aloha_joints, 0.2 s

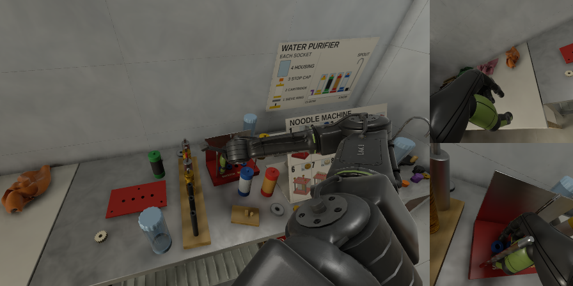R joints 41 83 -66 118 32 -66 107, 420 -431 862, 14 11 -98, 63 -77 0, 14, tips 16 27 123, 16 67 125, 7 45 62, -10 43 56, -22 42 51. L joints 135 68 -104 120 93 -78 43, 422 257 1178, 1 0 -100, -98 17 -1, 19, tips 15 -23 125, 15 -70 125, 6 -43 75, -10 -40 66, -22 -39 59. Torso joints 430. Base. Head -44 40. Camera 82 -59 1409, 55 -54 -64, -70 -72 0
[2.358, 1.182, -1.809, 2.086, 1.631, -1.369, 0.749, 0.20, 0.015, -0.023, 0.125, 0.015, -0.070, 0.125, 0.006, -0.043, 0.075, -0.010, -0.040, 0.066, -0.022, -0.039, 0.059, 0.718, 1.452, -1.152, 2.068, 0.559, -1.145, 1.862, 0.15, 0.016, 0.027, 0.123, 0.016, 0.067, 0.125, 0.007, 0.045, 0.062, -0.010, 0.043, 0.056, -0.022, 0.042, 0.051, 0.430, 0.000, 0.000, 0.000, -0.773, 0.696]

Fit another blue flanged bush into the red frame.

[2.358, 1.181, -1.809, 2.085, 1.632, -1.369, 0.749, 0.20, 0.015, -0.023, 0.125, 0.015, -0.070, 0.125, 0.006, -0.043, 0.075, -0.010, -0.040, 0.066, -0.021, -0.039, 0.059, 0.715, 1.449, -1.155, 2.064, 0.557, -1.142, 1.864, 0.21, 0.015, 0.023, 0.124, 0.016, 0.071, 0.126, 0.007, 0.045, 0.062, -0.010, 0.043, 0.056, -0.021, 0.041, 0.052, 0.430, 0.000, 0.000, 0.000, -0.771, 0.696]
